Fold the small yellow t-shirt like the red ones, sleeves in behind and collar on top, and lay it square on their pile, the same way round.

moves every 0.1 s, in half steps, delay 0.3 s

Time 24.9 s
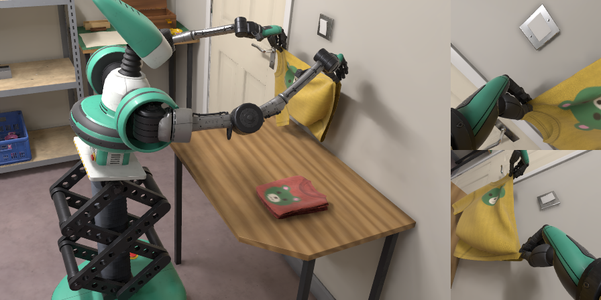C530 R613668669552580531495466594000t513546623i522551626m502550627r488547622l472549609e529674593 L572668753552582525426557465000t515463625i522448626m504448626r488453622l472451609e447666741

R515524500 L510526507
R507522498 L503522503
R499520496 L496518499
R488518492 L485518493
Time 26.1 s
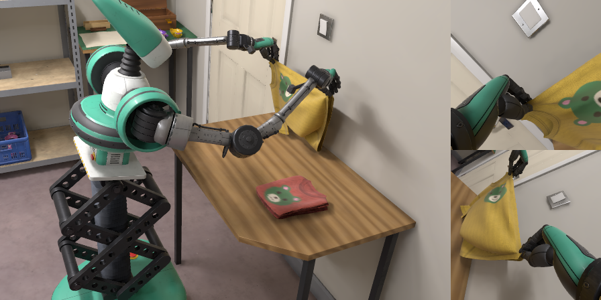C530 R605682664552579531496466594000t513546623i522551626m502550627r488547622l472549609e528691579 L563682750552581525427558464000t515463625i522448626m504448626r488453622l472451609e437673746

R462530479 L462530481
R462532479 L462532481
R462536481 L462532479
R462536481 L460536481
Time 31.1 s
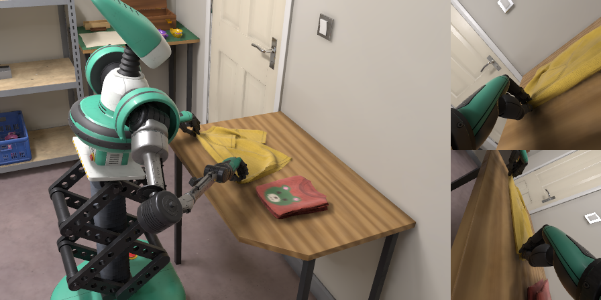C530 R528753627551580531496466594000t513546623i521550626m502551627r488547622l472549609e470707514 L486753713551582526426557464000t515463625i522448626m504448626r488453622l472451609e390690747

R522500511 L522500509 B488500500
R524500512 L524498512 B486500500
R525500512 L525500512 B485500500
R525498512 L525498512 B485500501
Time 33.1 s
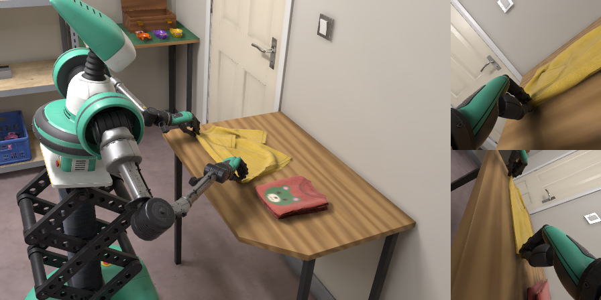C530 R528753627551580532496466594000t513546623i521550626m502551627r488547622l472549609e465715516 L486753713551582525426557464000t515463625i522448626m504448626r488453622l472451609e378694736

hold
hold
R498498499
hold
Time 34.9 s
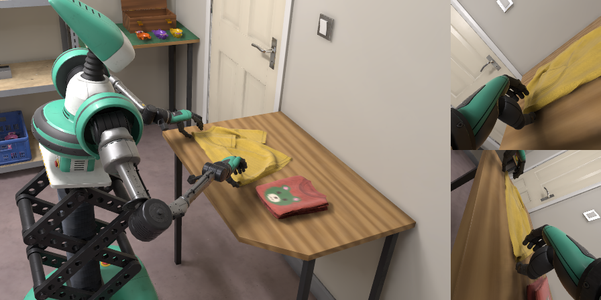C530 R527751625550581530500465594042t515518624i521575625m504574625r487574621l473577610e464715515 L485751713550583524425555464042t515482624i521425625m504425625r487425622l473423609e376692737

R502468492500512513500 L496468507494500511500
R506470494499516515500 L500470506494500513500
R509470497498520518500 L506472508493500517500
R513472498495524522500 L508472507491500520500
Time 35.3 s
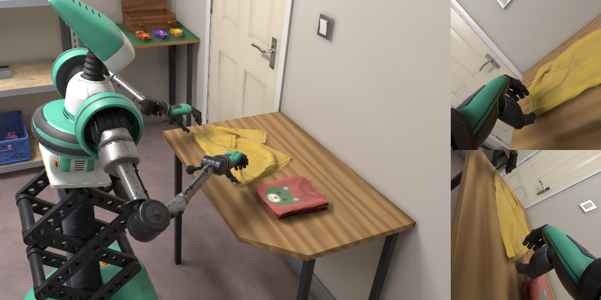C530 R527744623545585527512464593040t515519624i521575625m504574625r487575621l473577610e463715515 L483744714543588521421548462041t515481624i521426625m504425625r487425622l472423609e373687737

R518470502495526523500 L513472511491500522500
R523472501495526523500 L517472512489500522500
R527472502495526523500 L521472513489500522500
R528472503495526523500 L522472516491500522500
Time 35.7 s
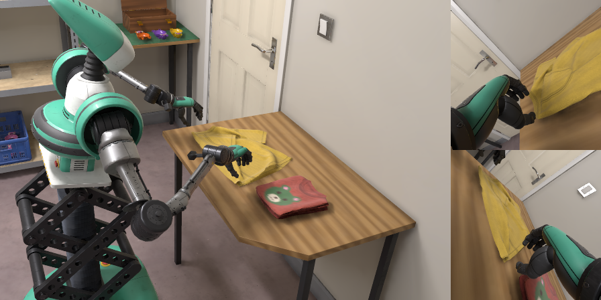C530 R529738622535592519532469590040t515519624i521575625m504574625r487575621l473577610e466719520 L484738715531594515416535459041t515481624i521426625m504425625r487425622l472423609e374683738

R530472504495524523500 L527474515491500522500
R530474504493522523500 L527474515489500520500
R520484502496514513500 L516484509
R506492500499506504500 L503492503499500504500
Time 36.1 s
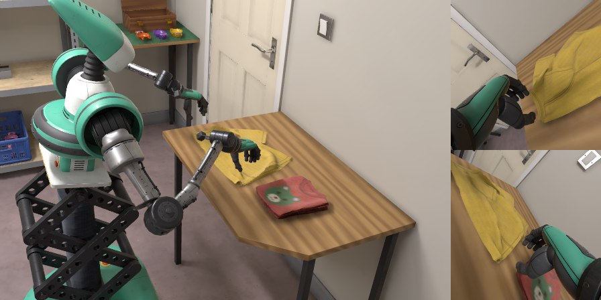C530 R534732622520597510554481582040t515519624i521575625m504574625r487575621l473577610e475720530 L488732718515599508411517457041t515481624i521426625m504425625r487425622l472423609e382681739

R498498499 L498498499
hold
Rt500502500i500498500m500499500r500498500l500499500 L503502499t500498500i500502500m500502500r500502500l500502500
R503504509499502502500t500504500m500498500l500498500 L511502497500504500500t500495500m500501500e511494499
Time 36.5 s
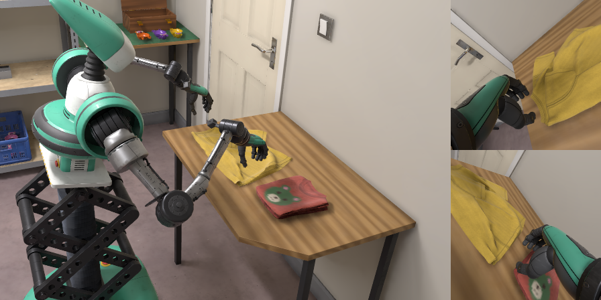C530 R537729622512599506563488577040t515519624i521575625m504574625r487575621l473577610e478719534 L490729719507600504410508457041t515481624i521426625m504425625r487425622l472423609e385681739

R505506516499504504500t499501500i500499500m500499500l500499500 L522504497499508502500t500499500i500501500m500502500r500501500l500501500
R506508521496506505500t500504500i500498500m500498500l500499500 L531506495499510504500t500495500i500503500
R507512525496506507500t500499500i500500501m500500499 L536510493499514504500t500501500i500500501
R508516528498508508500m500500499 L540512492499516504500i500499500
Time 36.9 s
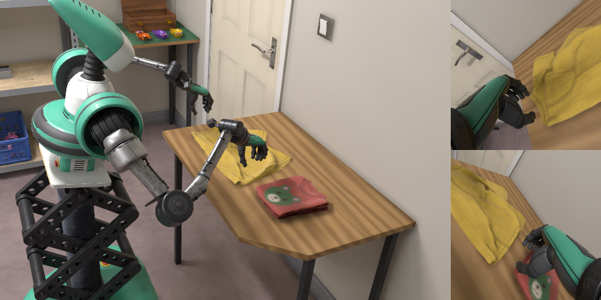C530 R538730624511599506564489576036t516522624i521573625m504573625r487573621l473576610e479719536 L492730719507600504409508459036t515478624i521427625m504426625r487427622l472425609e387680739

R507518530497510510500i500501500m500501500 L542516493499516504500
R507520530495510509500 L542520493498516506500
R508522528495508509500 L542522493498518506500
R507526525498506506500 L540524492499518504500
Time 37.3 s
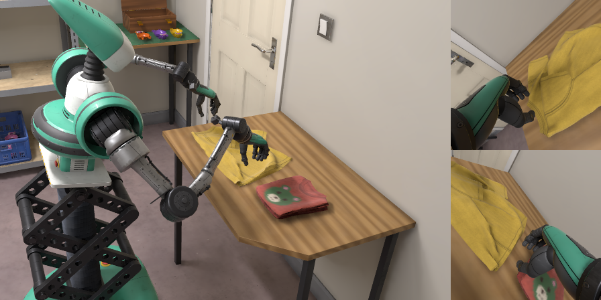C530 R539733629506600503568494573036t515521624i521573626m504573625r487573621l473575610e482721544 L500732717504600502405504469036t515479624i521428625m504427625r487427622l472425609e396682737

R507526523499506502500 L538524493499516502500
R504526520500506500500 L533528494500514500500
R505528518 L531530495501512498500
R503530518501504498500 L527530494501512498500
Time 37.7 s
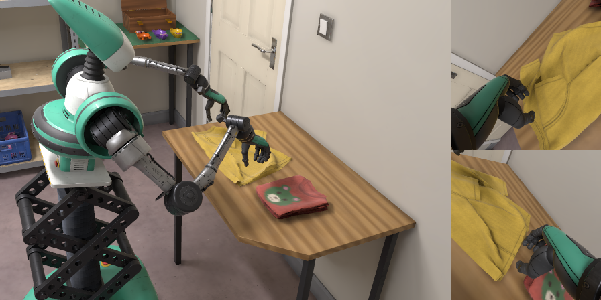C530 R541739635500600500573500569037t515521624i521573625m504573625r487573621l473575610e483722551 L509738716500600500402500482037t515479624i521427625m504427625r487427622l472425609e405684735

R502526513 L522528497500510500500e522506490
R501522509500502500500 L518528497500508500500e517504493
R502518507500502500500 L516522497501506498500
R501510504 L507512498
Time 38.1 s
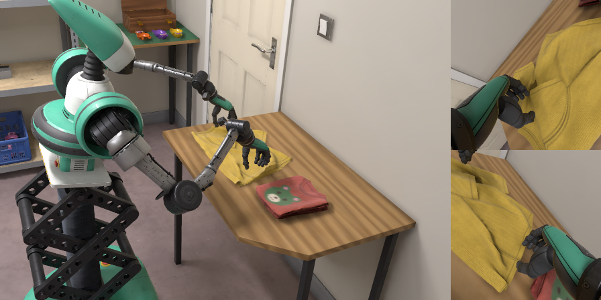C530 R542745639500600500575500566037t515521624i521573625m504573625r487573621l473575610e482724554 L516744714500600500400500491037t515479624i521427625m504427625r487427622l472425609e410686732

L501502498500502500500
hold
hold
R500504500 L500504500
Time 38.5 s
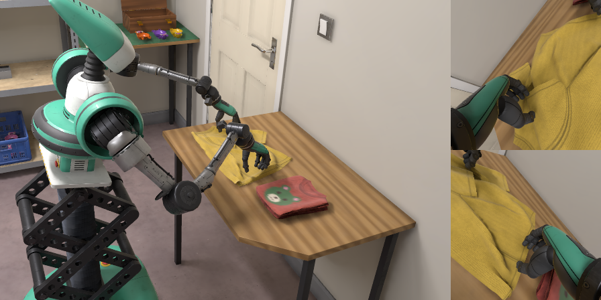C530 R542748640500600500576500565037t515521624i521573625m504573625r487573621l473575610e482724555 L519748714500600500400500495037t515479624i521427625m504427625r487427622l472425609e412687731

R501512498 L500510500
R501518498503500499500 L501516498499500497500
R499520497 L501518498
R499522497 L501518498
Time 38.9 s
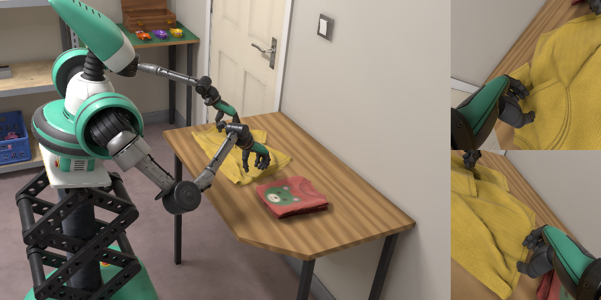C530 R542749640500600500576500565037t515521624i521573625m504573625r487573621l473575610e482725555 L519749714500600500400500495037t515479624i521427625m504427625r487427622l472425609e412688731

R499520497 L501516498501500498500
R499518497 L499514497
R501514498501500498500 L499512497
R501508498
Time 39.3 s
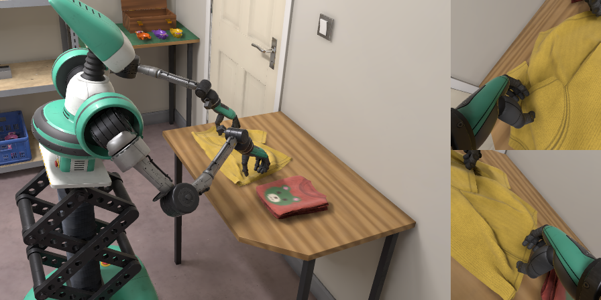C530 R542754640501600501576499565037t515521624i521573625m504573625r487573621l473575610e480726554 L519753713501600500400501495037t515479624i521427625m504427625r487427622l472425609e413690731

L500504500
hold
Rt499500501 Lt500500501
Rt499502500i500497500m500497500r500498500l500498500 Lt500498501i500502501m500502501r500503500l500503500
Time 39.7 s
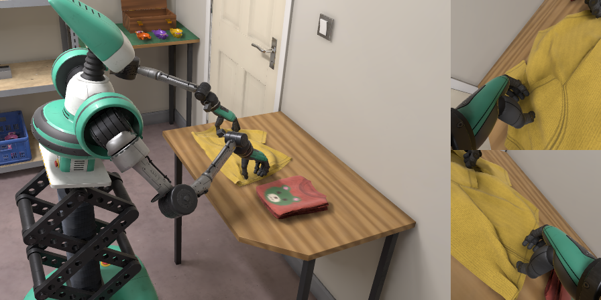C530 R542756640501600501576498565037t515521624i521573625m504573625r487573621l473575610e479727553 L519754713502600500400502495037t515479624i521427625m504428625r487427622l472425609e412690731

Rt499504500i500495500m500495500r500496500l500496500 Lt500496500i500504500m500504500r500505500l500505500
Rt499505500i500495500m500495500r500496500 Lt501494500i500505500m500505500r500505500l500505500
Ri500495500m500495500r500496500l500496500 Li500506500m500505500r500505500l500505500
Rt500504500i500495500m500495500r500496500l500495500 Lt500495500i500505500m500505500r500505500l500505500
Rt500505500i500495500m500495500r500496500 Lt500495500i500506500m500505500r500505500l500505500
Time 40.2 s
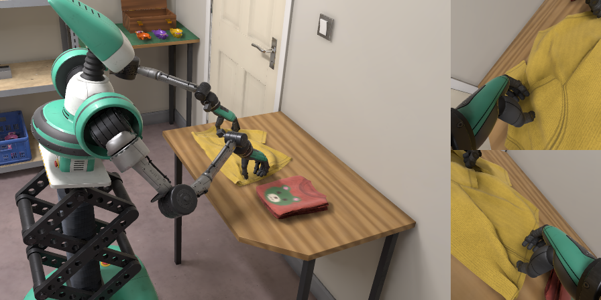C530 R542756639501600501576498565032t515523624i521570625m504570625r487570621l473573610e479727553 L519754713502600500400502495033t514478625i521429625m504430625r487430622l472428609e413690731

Rt500505500i500495500m500495500r500496500l500495500 Lt500494500i500506500m500505500r500505500l500505500
Rt500505500i500494500m500495500r500496500l500495500 Lt500494500i500506500m500505500r500505500l500505500
Rt500505500i500494500m500495500r500496500l500494500 Lt500494500i500507500m500505500r500505500l500505500
Rt500505500i500494500m500495500r500496500l500494500 Lt500493500i500507500m500505500r500505500l501505500
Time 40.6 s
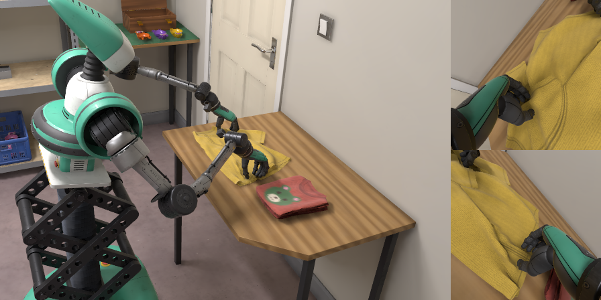C530 R542756639501600501576498565024t515526625i521565626m504565625r487566621l473568610e479727553 L519754713502600500400502495023t515473625i521435626m504435625r487435622l472434609e413690731

Rt500506500i500494500m500495500r500496500l500494500 Lt500493499i500507499m500505500r500505500l501505500
Rt500506500i500494500m500495500r500496500l500494500 Lt501492499i500508499m500505500r500505500l500505500
R500504500t500506500i500493500m500494500r500496500l500494500 Lt501492499i500508499m500506500r500505500l500505500
Rt500507500i500492499m500494500r500495500l500494500 Li500507499m500506499r500506500l500505500
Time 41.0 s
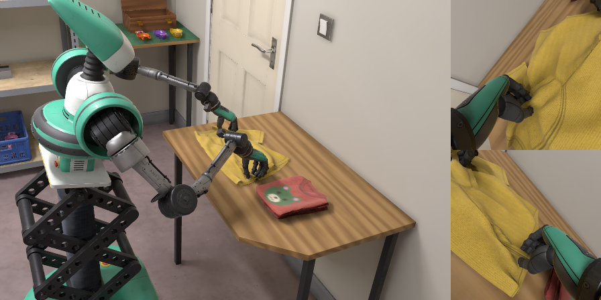C530 R542756639501600501576498565012t515531625i521557626m504558626r487560621l472560610e479727553 L519754713502600500400502495010t514467625i521442626m504442626r487442622l472441609e413690731

Rt501508499i500492498m500494499r500495500l500494499 Lt501498499i500508498m500507499r500506500l500505500
Rt501509499m500494499r500495500 Lm500507499r500505500l500505500
Rt502514496i499493498m500496498r500493500 Li500504499m500504499
Rt504531487i498484493m501492495 Lt502478493i499510496m501504497
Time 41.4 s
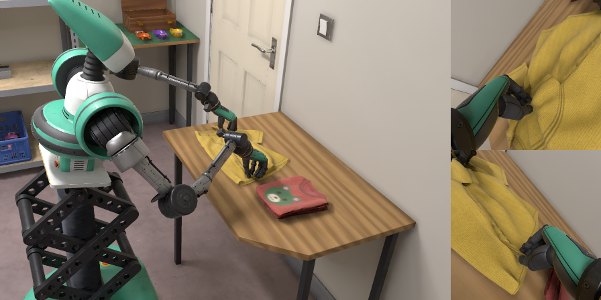C530 R542755639501600501576498565001t514535626i521551626m504552626r487555621l472552610e479727553 L519754713502600500400502495003t514465626i521447626m504446626r487449622l472447609e413690731

Rt506545475i496476487m502487492 Lt505462484i498518492m501508495
Rt508548472i498473486 Lt507452473i497525487m501512493
Rm502487493 Lm501512493
Li498526486
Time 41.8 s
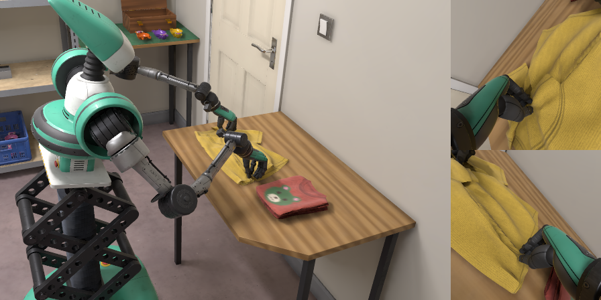C530 R542755640501600501576498565000t513536626i519550625m504550626r487548622l472549609e479727553 L519754713502600500400502495001t514465625i522450626m504449626r487453622l472451609e413690731

L499504502t508454473
hold
Rm501486492 Li497528486m503512494
Lt507454473
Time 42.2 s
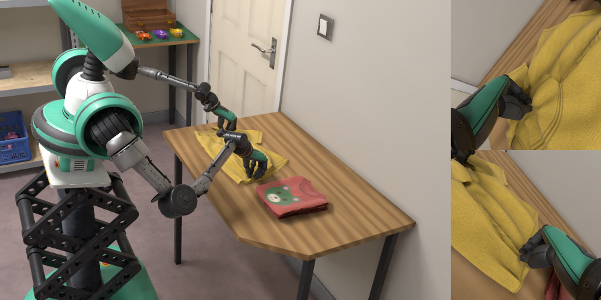C530 R542756639502600501576498565000t513538625i521550626m504550626r487547621l472549609e479727553 L519754713502600500400502495000t514463625i521449626m502450625r487453622l472451609e413690731

hold
Lt506454473
hold
hold
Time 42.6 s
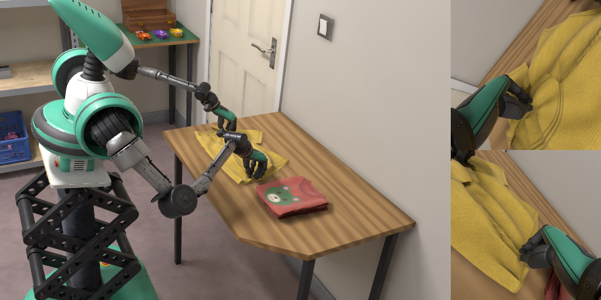C530 R542756639502600501576498565000t513538625i521550626m503550626r487547621l472549609e479727553 L519754713502600500400502495000t516462625i522449626m509449626r487453622l472451609e413690731

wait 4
R500494500 L498492499
R499486497499502502500 L498478499
R497476497 L496464499499500502500
R493470496499502502500 L492456498
R489470494497504501500 L489452494499498502500
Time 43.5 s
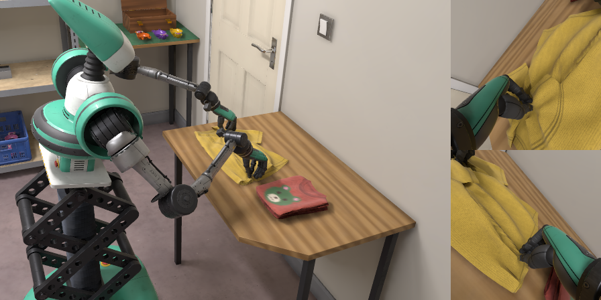C530 R542755639501600501576499565000t513538625i521550626m503550626r487547621l472549609e479727553 L519753713501600500400501495000t516462625i522449626m508449626r487453622l472451609e412690731

R488472492497504501500 L487452494499496504500
R487472489500506500500 L482454492499496504500e491474508
R483472488500508500500 L476454488499496504500
R477474486500506500500 L469456486499494504500
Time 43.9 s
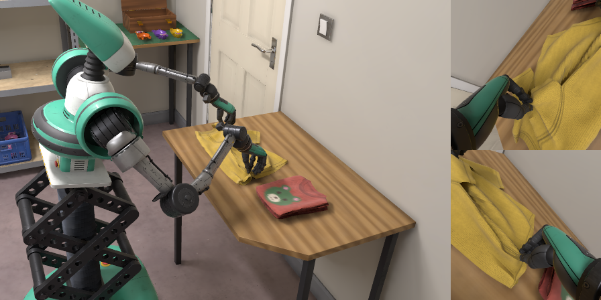C530 R540748638500600500578500563000t513538625i521550626m503550626r487547621l472549609e481725553 L516742712500600499400500494000t516462625i522449626m508449626r487453622l472451609e410686733

R474476483500506500500 L465460484499494504500
R474480483499506502500 L464464486499494504500
R475484486499506502500 L467468485499496504500
R479488487500504500500 L469474486499496504500
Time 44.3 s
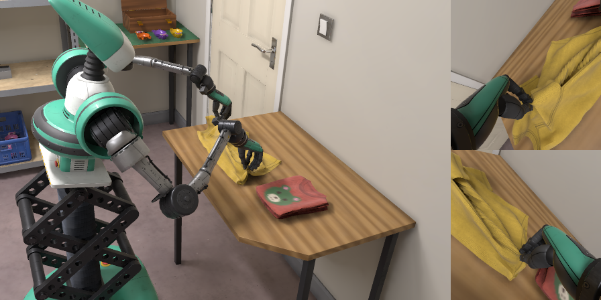C530 R536743635500600500580500560000t513538625i521550626m503550626r487547621l472549609e480725551 L511734710498600499400498490000t515462625i522449626m508449626r487453622l472451609e407682734

R483490488500504500500 L473482487
R488494492 L483490493499498502500
hold
hold
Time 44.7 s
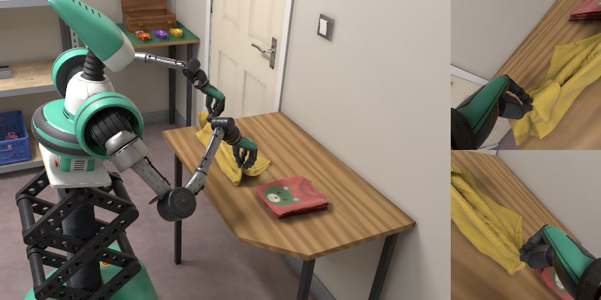C530 R531739632500600500583500556000t513538625i521550626m503550626r487547621l472549609e479726547 L503727706496600498401496487000t515462625i522449626m508449626r487453622l472451609e402679736

hold
R500500500
hold
hold
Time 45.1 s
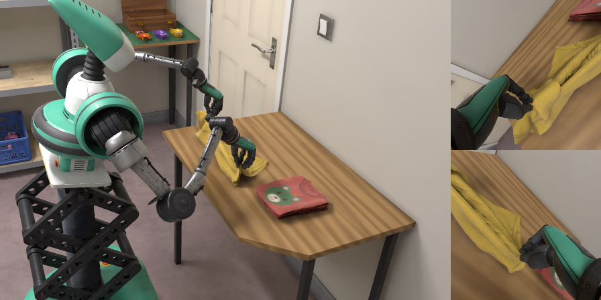C530 R530739632500600500583500556000t513538625i521550626m503550626r487547621l472549609e478726547 L502727706495600498401495486000t515462625i522449626m508449626r487453622l472451609e401679736

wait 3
Li496525488m498491500r501491500l499493500
Ll497488502
Lm498491500r502491500l496484503
Lm497491499r501491500l497484502
Lm498491498r500490500l499483500
Lm498491497r499489500l500483499
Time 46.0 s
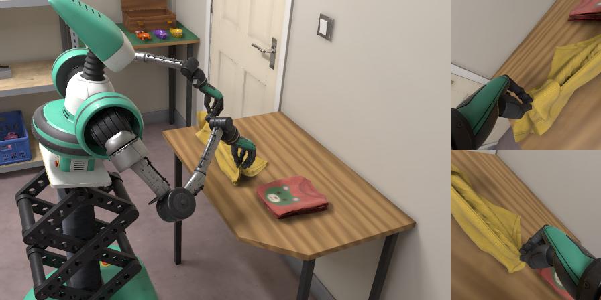C530 R530739632500600500583500556000t513538625i521550626m503550626r487547621l472549609e478726547 L502727706495600498401495486000t511456623i523448626m507438627r488445622l470442611e401679736

Lm499491498r499488501l502485498
Lr499487501l504489498
Lm500497500r500487500l504492498
Lr500487499
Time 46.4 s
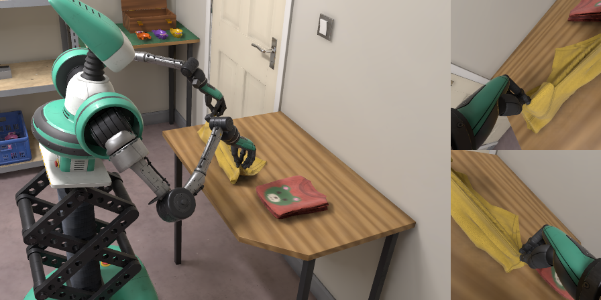C530 R530739632500600500583500556000t513538625i521550626m503550626r487547621l472549609e478726547 L502727706495600498401495486000t511434612i521457623m504424625r488433622l468420611e401679736

Lr500490499
hold
hold
hold
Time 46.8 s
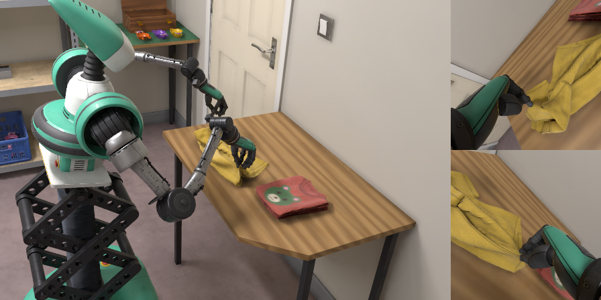C530 R530739632500600500583500556000t513538625i521550626m503550626r487547621l472549609e478726547 L502727706495600498401495486000t511433611i521458623m504420625r488416622l472410609e401679736

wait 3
L489500507t508494496i498508495m500509501r499510501l499511502
L479502512501502498500t501531511i501482503m500514500r499517500l500519501
L474504517t500539512i501473504m500510500r500517500l500514500
L470506520501502498500i501473505
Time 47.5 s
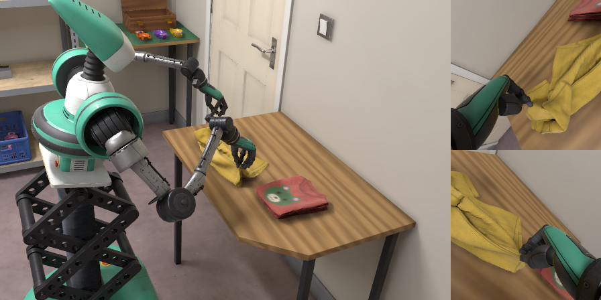C530 R530740632500600500583500556000t513538625i521550626m503550626r487547621l472549609e478726547 L502727706495600498401495486000t512432610i521458623m504420625r488413622l472411609e400679737

L470510522501502496500t503524505l500502499
L468514521501502496500i500495500
L470518520501502498500t502505501
L474520517501502498500i499500499
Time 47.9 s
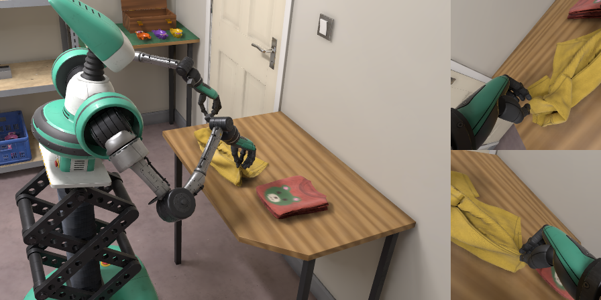C530 R530739632500600500583500556000t513538625i521550626m503550626r487547621l472549609e478726547 L496728710497600499401497488021t512468622i522433626m504431625r487431622l472427610e392680738

L477522512501502498500
L482526509501502498500t501499501
L485530508
L488534505
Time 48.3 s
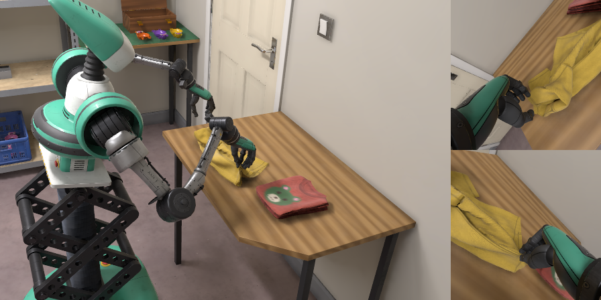C530 R530739632500600500583500556000t513538625i521550626m503550626r487547621l472549609e478726547 L490733714499600500401499489029t514476624i522431626m504431625r487432622l472429609e385680739

L491534503
L492532504
L495530503
L497526501
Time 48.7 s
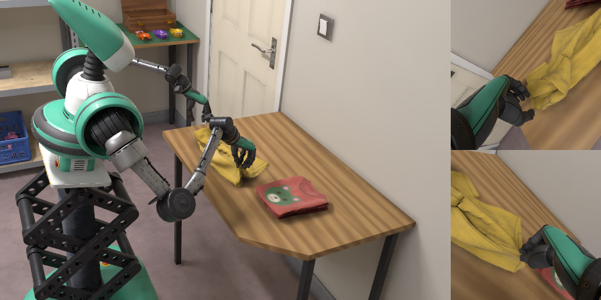C530 R530739632500600500583500556000t513538625i521550626m503550626r487547621l472549609e478726547 L488739716500600500400500490028t515475624i521431625m504431625r487432622l472429609e382682739

L498514499
Le502494501
hold
hold
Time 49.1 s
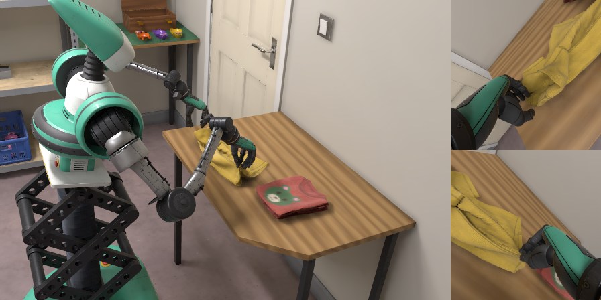C530 R530739632500600500583500556000t513538625i521550626m503550626r487547621l472549609e478726547 L487746716500600500401500490028t515474624i521431625m504431625r487432622l472429609e382683738

L501506498
L501512498501500498500
L501516498
L501518496501500496500
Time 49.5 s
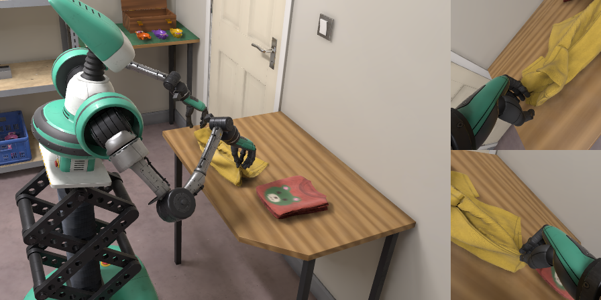C530 R530739632500600500583500556000t513538625i521550626m503550626r487547621l472549609e478726547 L487746716500600500401500490028t515474624i521431625m504431625r487432622l472429609e382682739

L502520494
L502520494499500496500
L501520496
L501518496
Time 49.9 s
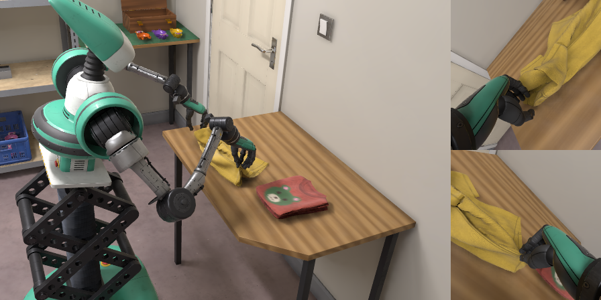C530 R530739632500600500583500556000t513538625i521550626m503550626r487547621l472549609e478726547 L487750716502600501401502490028t515474624i521431625m504431625r487432622l472429609e383684738

L501516496501500498500
L501514496501500496500
hold
L498504499
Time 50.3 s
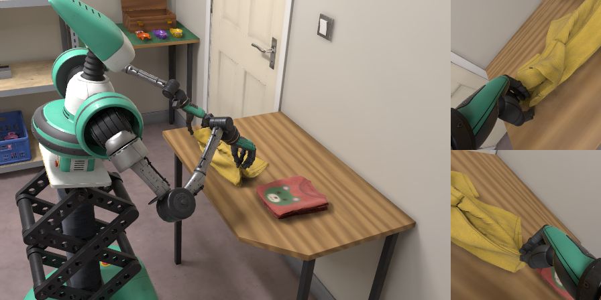C530 R530739632500600500583500556000t513538625i521550626m503550626r487547621l472549609e478726547 L488754715504600500401504490028t515474624i521431625m504431625r487432622l472429609e383686738

hold
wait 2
Lt501500500
Lt501495500i500505500m500505500r500506500l500505500
hold
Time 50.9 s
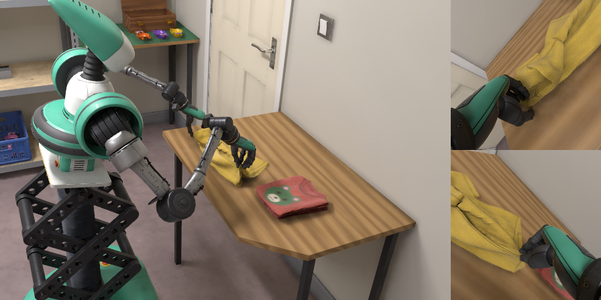C530 R530739632500600500583500556000t513538625i521550626m503550626r487547621l472549609e478726547 L488755715505600501401505490028t515475624i521431625m504431625r487432622l472429609e383686738

Li500505500m500505500r500506500l500505500
Lt500494500i500506500m500505500r500506500l500506500
Lt500494500m500505500r500506500l500506500
Lt500494500i500506500m500505500r500506499l500506500
Lt500493499i500506500m500505500r500506499l500506500
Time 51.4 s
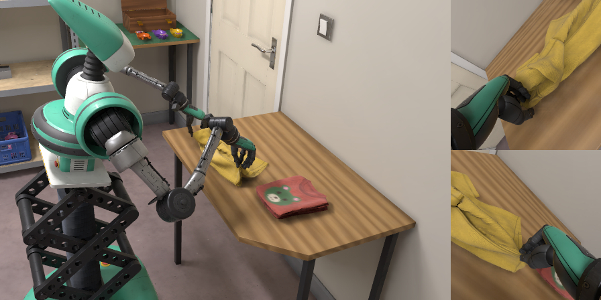C530 R530739632500600500583500556000t513538625i521550626m503550626r487547621l472549609e478726547 L488755715505600501401505490020t515472625i521436626m504437625r487438622l472435609e383686738

Lt500492499i500506500m500505500r500506500l501506500
Li500507500m500505500l501506500
Lt500495500i500507499m500505500r500505500l500506500
Lt500496500i500508498m500505500r500505500l500506500
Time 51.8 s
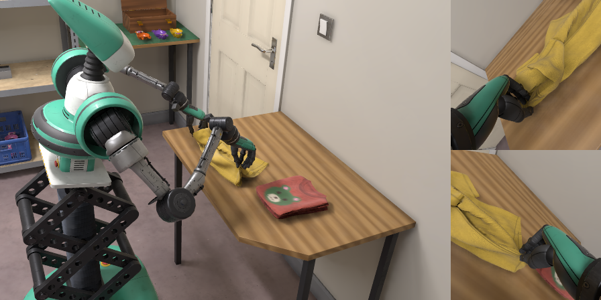C530 R530739632500600500583500556000t513538625i521550626m503550626r487547621l472549609e478726547 L488755715505600501401505490008t515466625i521443626m504443625r487446621l472443609e383686738

Lt500495500m500505500
Lt500493500m500505500
Lt500495499i499503499m500501499
Lt502480492i498512495m500505497
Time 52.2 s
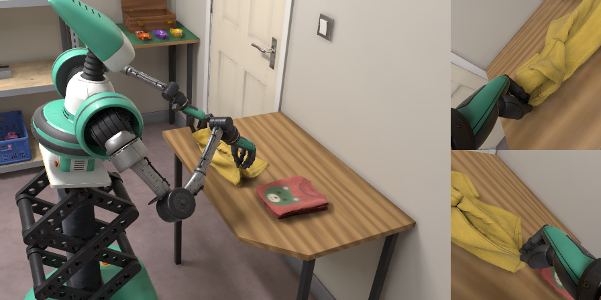C530 R530739632500600500583500556000t513538625i521551626m503550626r487547621l472549609e478726547 L488755715506600501401506490000t515462625i522449626m504450626r487452622l472451610e383686738

Lt505464481i497522490m501509495
Lt507455472i496528486m501512494
Lm501510494
hold
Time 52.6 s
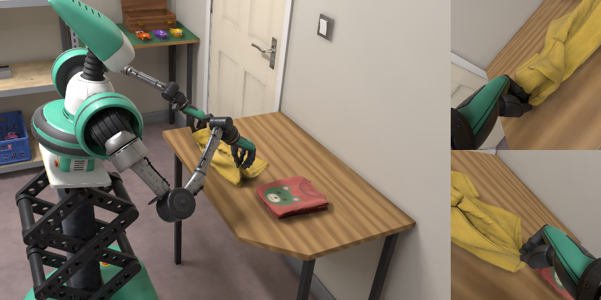C530 R530739632500600500583500556000t513538625i521551626m503550626r487547621l472549609e478726547 L488755715505600501401505490000t514457624i522448626m504453624r487453622l472451610e383686738

hold
Lt508459474
hold
hold
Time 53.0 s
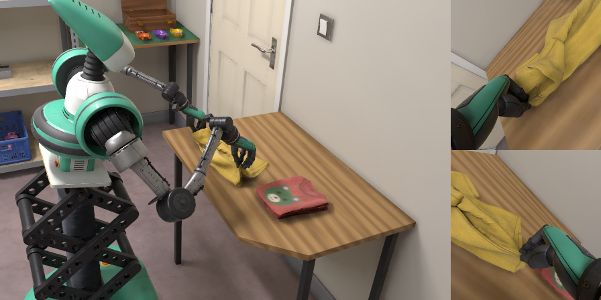C530 R530739632500600500583500556000t513538625i521551626m503550626r487547621l472549609e478726547 L488755715505600501401505490000t513456624i522449626m503455623r487453622l472451610e383686738

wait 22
R502488501 L500490500500500500500
R504476501501502498500 L500478500501498498500
R503468503501502496500 L502468501501498496500
R503466503501500496500 L503464503501498496500
R506462502503500497500 L503460503501496496500
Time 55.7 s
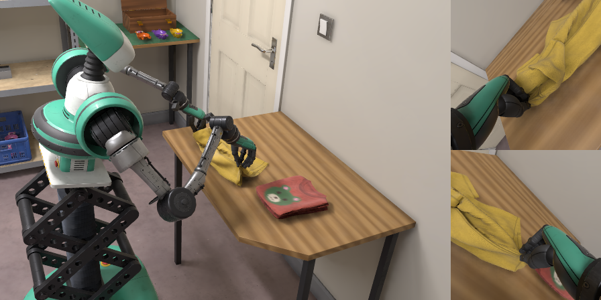C530 R530738632500600500583500555000t513538625i521551626m503550626r487547621l472549609e479725547 L488754715506600501401506490000t513455624i522449626m503455623r487453622l472451610e383686738

R508460502504502495500 L505458504503496497500
R510458503502502494500 L508456502504496495500
R511456506502502494500e518482508 L510454503502496494500
R513452506504502493500 L511452506502494492500
